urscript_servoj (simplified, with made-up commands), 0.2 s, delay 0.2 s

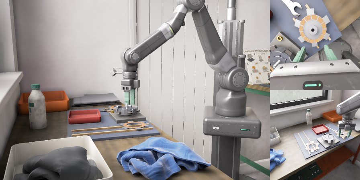R joints 58 39 85 0 56 -144, 269 -467 45, 0 0 -100, -100 7 0, 61. Torso joints 310. Camera 1455 -118 312, -95 -26 -16, -26 97 -1
servoj([1.0206, 0.6876, 1.4785, -0.0018, 0.9698, -2.5197])
rq_move(115)
set_torso([0.310])

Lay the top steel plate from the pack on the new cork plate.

servoj([0.9934, 0.6360, 1.4259, -0.0018, 1.0750, -2.3897])
rq_move(22)
